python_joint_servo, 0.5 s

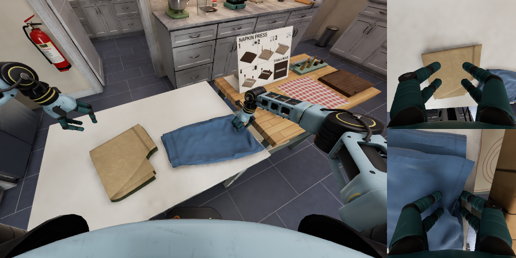R joints 75 36 -96 61 -94 70 -88, 570 -265 20, 0 0 -100, 42 -91 0, 32, tips 19 -25 131, 19 24 131, -19 24 131, -19 -24 131. L joints 77 83 -74 96 -84 85 -43, 456 438 200, 10 -15 -98, 57 -81 18, 38, tips 19 27 131, 19 -27 131, -19 -27 131, -19 27 131. Torso joints 702. Base. Head 0 54. Camera 126 4 612, 58 0 -81, 0 -100 0
right.servo_j([1.301, 0.622, -1.683, 1.071, -1.641, 1.223, -1.536])
right.gripper.move(0.032)
right.move_thumb(0.019, -0.025, 0.131)
right.move_index(0.019, 0.024, 0.131)
right.move_middle(-0.019, 0.024, 0.131)
right.move_ring(-0.019, -0.024, 0.131)
left.servo_j([1.341, 1.457, -1.296, 1.679, -1.472, 1.486, -0.743])
left.gripper.move(0.038)
left.move_thumb(0.019, 0.027, 0.131)
left.move_index(0.019, -0.027, 0.131)
left.move_middle(-0.019, -0.027, 0.131)
left.move_ring(-0.019, 0.027, 0.131)
torso.move(0.702)
base.move(0.000, 0.000, 0.000)
head.move(0.000, 0.949)

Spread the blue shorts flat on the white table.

right.servo_j([1.301, 0.617, -1.678, 1.038, -1.630, 1.230, -1.567])
right.gripper.move(0.056)
right.move_thumb(0.019, -0.031, 0.131)
right.move_index(0.019, 0.042, 0.129)
right.move_middle(-0.019, 0.041, 0.130)
right.move_ring(-0.019, -0.033, 0.130)
left.servo_j([1.343, 1.452, -1.295, 1.683, -1.477, 1.488, -0.734])
head.move(-0.002, 0.948)
